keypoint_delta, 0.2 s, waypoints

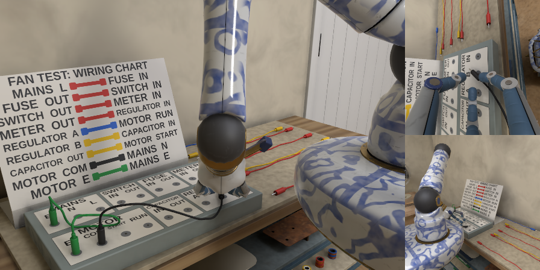R 40 365 729, 5 67 74, -4 74 -67, 27, tips 0 -22 147, 19 11 147, -18 11 146. Base. Camera 461, 0 34 94, 100 0 0

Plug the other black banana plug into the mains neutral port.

R500501500499499501500499501t500499500i500500500m500500500 B500500500
